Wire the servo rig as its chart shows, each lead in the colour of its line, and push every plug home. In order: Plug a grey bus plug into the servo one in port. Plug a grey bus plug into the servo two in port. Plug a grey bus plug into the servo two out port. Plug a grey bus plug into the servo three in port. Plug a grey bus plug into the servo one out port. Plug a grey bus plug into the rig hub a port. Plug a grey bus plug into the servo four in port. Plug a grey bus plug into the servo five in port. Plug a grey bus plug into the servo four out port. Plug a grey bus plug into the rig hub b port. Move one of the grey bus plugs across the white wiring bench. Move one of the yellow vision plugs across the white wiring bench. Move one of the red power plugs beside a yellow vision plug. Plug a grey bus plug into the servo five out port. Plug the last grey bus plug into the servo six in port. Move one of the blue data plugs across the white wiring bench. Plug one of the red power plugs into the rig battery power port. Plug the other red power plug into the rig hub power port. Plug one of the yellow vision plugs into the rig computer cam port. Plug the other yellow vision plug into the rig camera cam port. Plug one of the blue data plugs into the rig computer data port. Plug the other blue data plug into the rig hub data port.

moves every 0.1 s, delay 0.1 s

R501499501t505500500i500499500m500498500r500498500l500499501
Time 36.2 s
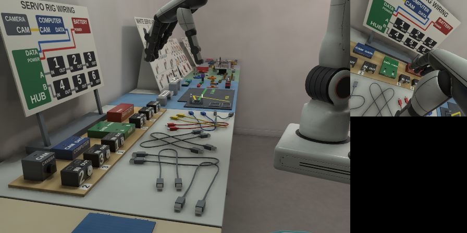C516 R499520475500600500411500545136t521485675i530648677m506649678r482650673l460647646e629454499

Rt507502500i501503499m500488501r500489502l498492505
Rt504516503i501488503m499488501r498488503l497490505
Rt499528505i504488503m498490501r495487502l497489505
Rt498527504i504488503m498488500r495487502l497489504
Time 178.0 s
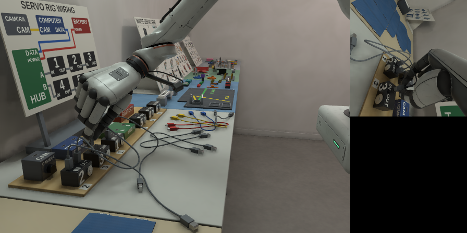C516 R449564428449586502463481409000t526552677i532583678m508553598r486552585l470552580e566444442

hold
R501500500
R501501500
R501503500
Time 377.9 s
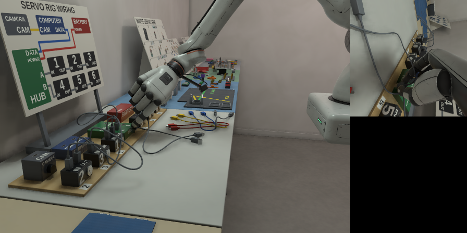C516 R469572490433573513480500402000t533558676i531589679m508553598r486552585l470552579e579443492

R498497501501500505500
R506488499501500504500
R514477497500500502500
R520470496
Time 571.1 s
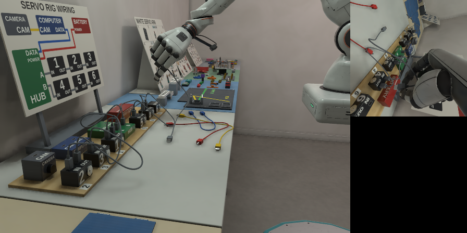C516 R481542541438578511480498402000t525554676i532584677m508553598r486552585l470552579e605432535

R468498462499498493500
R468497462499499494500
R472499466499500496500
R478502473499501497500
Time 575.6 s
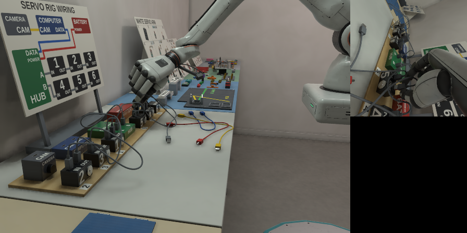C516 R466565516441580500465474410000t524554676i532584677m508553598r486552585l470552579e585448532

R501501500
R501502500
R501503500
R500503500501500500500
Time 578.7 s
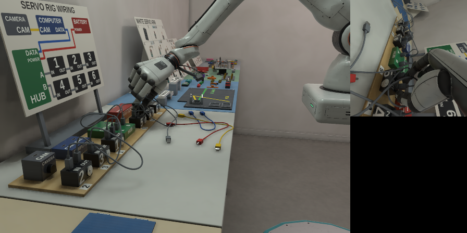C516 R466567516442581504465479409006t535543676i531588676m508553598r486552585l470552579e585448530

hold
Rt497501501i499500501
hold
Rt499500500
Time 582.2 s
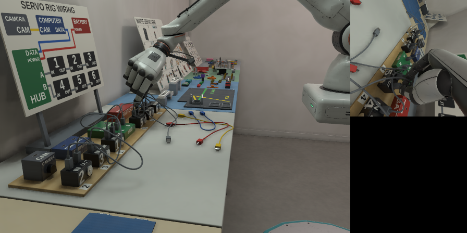C516 R465562516452587506481496402000t530561675i530581675m508553598r486552585l470552579e584449529

hold
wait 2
R501501500
R501503500
R501504500
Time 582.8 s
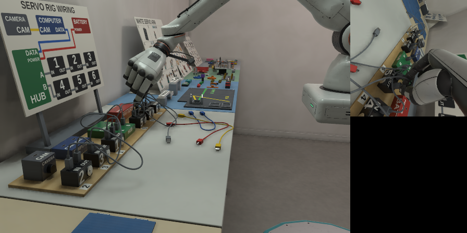C516 R465563516452587506481496402000t530562675i530582675m508553598r486552585l470552579e584449529

R501505500
R501507500t501501499
R501508500t501502499
R501508501t502503499
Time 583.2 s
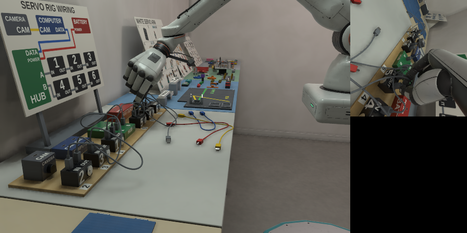C516 R465563516452587506481496402000t530561675i530581675m508553598r486552585l470552579e583450529

R501508501t502509498
R502509501t502513497
R502511501
hold
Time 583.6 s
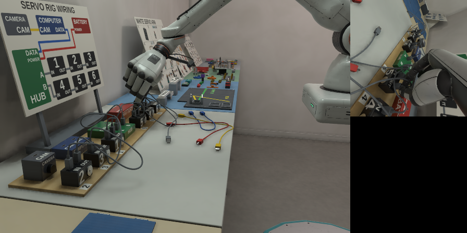C516 R465565516452587506481496402000t529558676i530580674m508553598r486552585l470552579e583450529

hold
R502509500
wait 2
R501509499
R501509497
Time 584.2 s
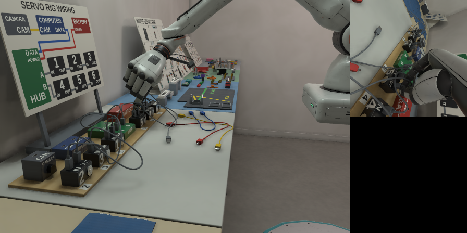C516 R465565516451587506481496402000t529559676i530580674m508553598r486552585l470552579e583450529

R501510497
R502511499t502506498
R502512499t503509495
Rt504511494
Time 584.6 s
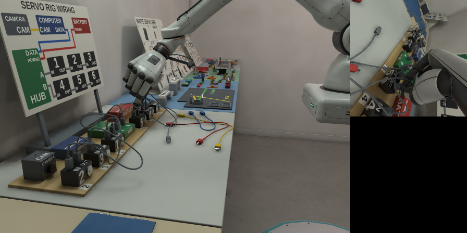C516 R465565515451587506481496402000t529558676i530580674m508553598r486552585l470552579e583450529

Rt503515493
Rt503520491
Rt504522491
hold
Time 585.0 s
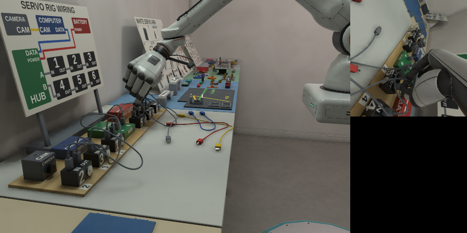C516 R465565515451587506481496402000t528558675i530579673m508553598r486552585l470552579e582451529

R502509500
R502506500
R502503500
R502502500
hold
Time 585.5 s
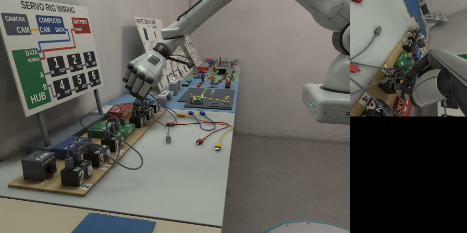C516 R465565515452587506481496402000t528559675i530579674m508553598r486552585l470552579e583450529

hold
Rt506494501i500505501
Rt509491501i500506500
Rt508489501i499505500
Rt507491501i499505500
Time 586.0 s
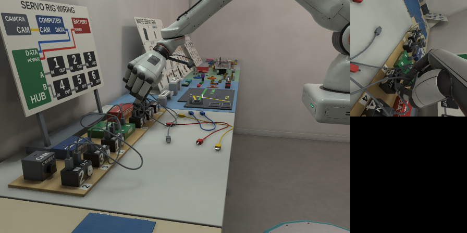C516 R465565516452587506481496402000t534553675i530583674m508553598r486552585l470552579e583450529

Rt500499500i500503501
Rt497505500i501501502
Rt495507500i501499501
Ri501498500
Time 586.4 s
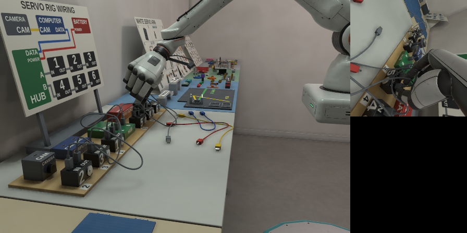C516 R465566515452587506481496402000t535551676i530585675m508553598r486552585l470552579e583451529

Rt497506499i500496499
Rt496508497i500494498
Rt495510497i500493498
Rt495510496i500492497
Rt497511496
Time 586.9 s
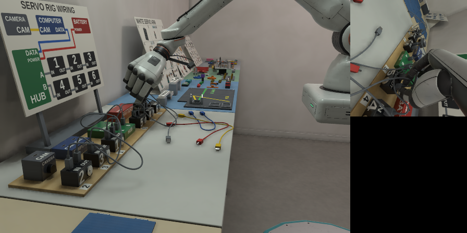C516 R465566515452587506481496402000t530554676i530583675m508553598r486552585l470552579e583451529

R500497500t500511496i500492497
R501492500
R501490500
hold
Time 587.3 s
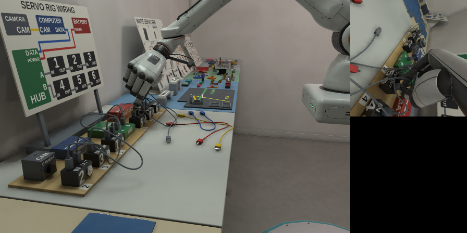C516 R465564515452588506481496402000t528559674i531580674m508553598r486552585l470552579e583450529

Rt506494502i499504501
Rt508491503i499503501
Rt508491503
Rt498489502i500501501
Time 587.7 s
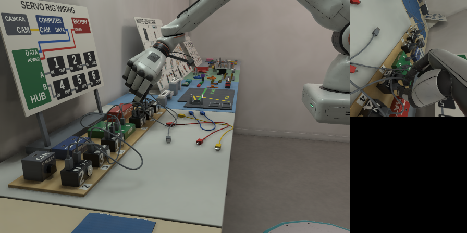C516 R465563515452587506481496402000t536551677i530583674m508553598r486552585l470552579e584449529

Rt494493501
Rt494497500i500501502
hold
Ri500502502
Rt499500500i500503502
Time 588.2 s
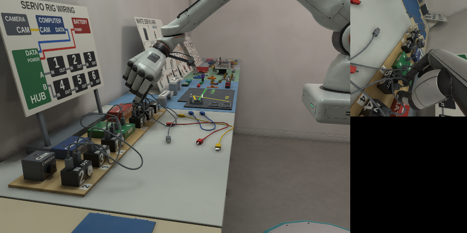C516 R465563515452587506481496402002t530546677i530586678m508553598r486552585l470552579e584449529

Ri500503501
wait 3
R502484500
R504468500
R507455499498501502500
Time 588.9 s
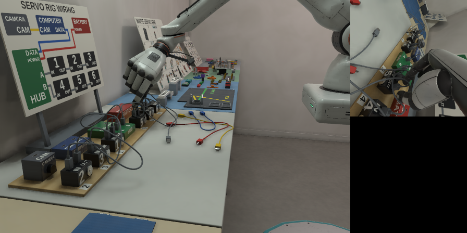C516 R465559515452587506481496402003t530546677i530588678m508553598r486552585l470552579e586446528

R510455497496502503500
R510470495494505506500
R510489494492508509500
R511499492492510511500
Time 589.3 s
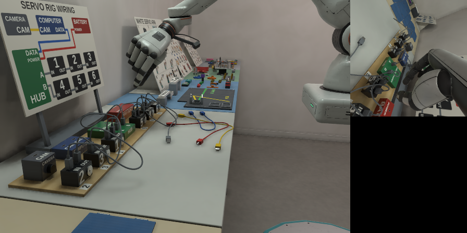C516 R469543513446584503476488404003t530546677i530588678m508553598r486552585l470552579e596437527

R512500491494512512500
R513500489498513511500
R513501488500514510500
R512501486503513508500
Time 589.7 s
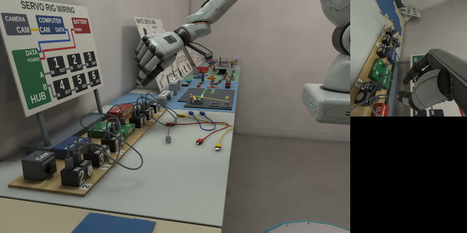C516 R473542509433574508462475411003t530546677i530588678m508553598r486552585l470552579e603431523

R512501486506512506500
R511500486508512504500
R510499486508511502500
R510498486508510500500
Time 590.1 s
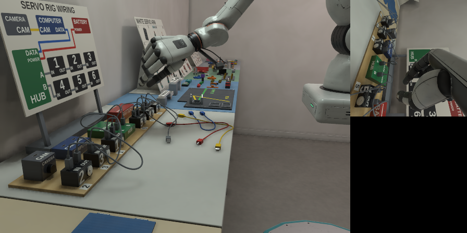C516 R477543504431567527447479418003t530546677i530588678m508553598r486552585l470552579e609428516

R509499486508509499500
R509499485508509497500
R509498486506508495500
R508497486504507494500
